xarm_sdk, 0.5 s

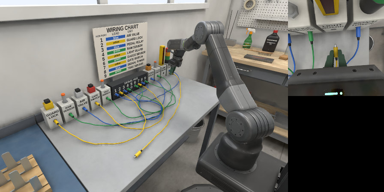R 678 -380 64, 25 0 -97, 0 -100 0, 11. Base. Camera 16 627 556, 59 -63 -51, -72 -69 1
arm.set_servo_cartesian([678.1, -380.0, 64.5, -179.9, -14.6, -0.1])
arm.set_gripper_position(88)
base.move(0.0, 0.0, 0.0)

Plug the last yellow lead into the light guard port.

arm.set_servo_cartesian([708.6, -378.4, 47.8, -180.1, -15.0, -0.1])
arm.set_gripper_position(3)
base.move(0.2, 0.0, 0.0)
